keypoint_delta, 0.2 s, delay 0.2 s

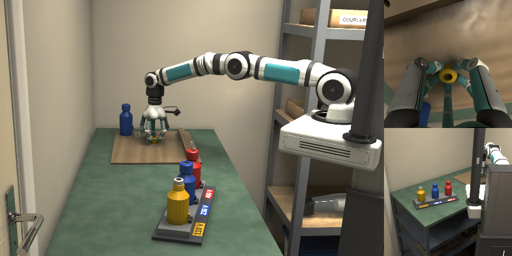R -141 546 1753, 0 100 0, -87 0 -49, 41, tips 0 -28 147, 27 -9 146, 17 23 147, -17 23 146, -28 -9 146. Base. Camera 581, 1 27 96, 100 -4 0

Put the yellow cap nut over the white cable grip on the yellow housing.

R500504499483500491518500510t500506498i491503497m495493497r506492497l509503497 B500500500
